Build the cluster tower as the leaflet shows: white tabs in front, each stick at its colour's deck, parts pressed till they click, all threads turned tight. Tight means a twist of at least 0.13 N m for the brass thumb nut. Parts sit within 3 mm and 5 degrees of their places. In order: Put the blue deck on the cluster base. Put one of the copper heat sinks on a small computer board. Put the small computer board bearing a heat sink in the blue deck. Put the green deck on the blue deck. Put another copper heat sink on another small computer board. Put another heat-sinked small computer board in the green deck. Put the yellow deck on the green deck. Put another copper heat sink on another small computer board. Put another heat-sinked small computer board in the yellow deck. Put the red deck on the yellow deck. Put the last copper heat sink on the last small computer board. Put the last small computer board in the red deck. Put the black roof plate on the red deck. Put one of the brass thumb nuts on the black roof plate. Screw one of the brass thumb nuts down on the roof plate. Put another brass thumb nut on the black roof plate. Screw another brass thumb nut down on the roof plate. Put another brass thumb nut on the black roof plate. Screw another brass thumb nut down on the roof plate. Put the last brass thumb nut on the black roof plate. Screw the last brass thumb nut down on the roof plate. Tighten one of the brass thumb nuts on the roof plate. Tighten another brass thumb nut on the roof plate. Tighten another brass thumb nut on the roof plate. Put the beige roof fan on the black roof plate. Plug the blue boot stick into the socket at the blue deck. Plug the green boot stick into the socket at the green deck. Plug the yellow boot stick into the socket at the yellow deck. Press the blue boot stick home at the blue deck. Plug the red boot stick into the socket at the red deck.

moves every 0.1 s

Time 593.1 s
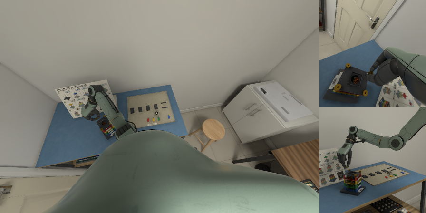C558 R376689338500600499415500448003t520541649i522572650m508554576r486552567e455644295

R486519496500490501500
R494511498
R499503500
R501500500501500500500
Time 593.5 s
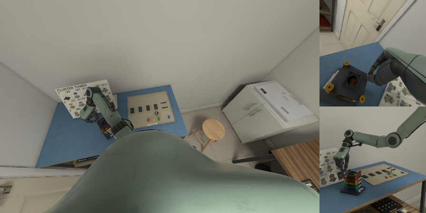C558 R372695337500600499420500440003t520541649i522572650m508554576r486552567e451640296

hold
hold
hold
hold
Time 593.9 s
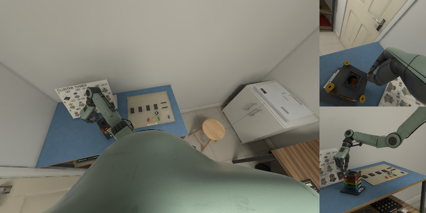C558 R372695337500600500420500440003t520541649i522572650m508554576r486552567e451641296

hold
hold
hold
R500504499501500502500
R501508499501500503500
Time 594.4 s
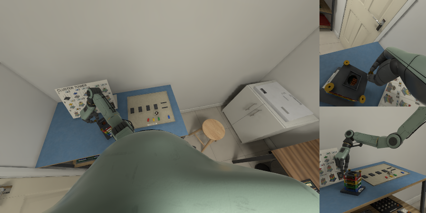C558 R372696337498600501420499440003t520541649i522572650m508554576r486552567e452641296

R502509500
R501507500500500501500
hold
hold
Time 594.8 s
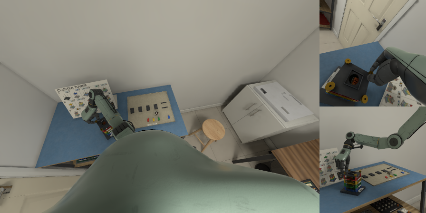C558 R372698337497600501420498440003t520541649i522572651m508554576r486552567e453642295

hold
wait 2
R500501500500516500500t502513496i502485495
R500501500499533500500
R500500500499538501500
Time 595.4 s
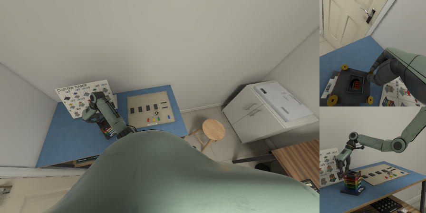C558 R372698337498600501405498468003t520541649i521572650m508554575r486552567e457648290

R500500500499537501500
R500501500499536501500
R500501500500536501500
R500500500500534501500
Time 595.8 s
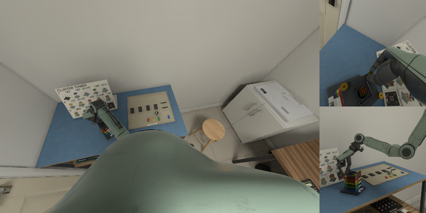C558 R372698337497600501402497521003t520541649i521572650m508554575r486552567e465657278

R500500500500532500500
R500500500500531500500
R500500500500531501500
R500500500500532501500
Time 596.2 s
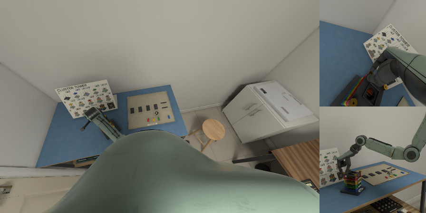C558 R373698337497600501423497564003t520540649i521571650m508554575r486552567e467660270

R499500500499532500500
R499500500499531500500
R499500500500531500500
R499500500500532500500
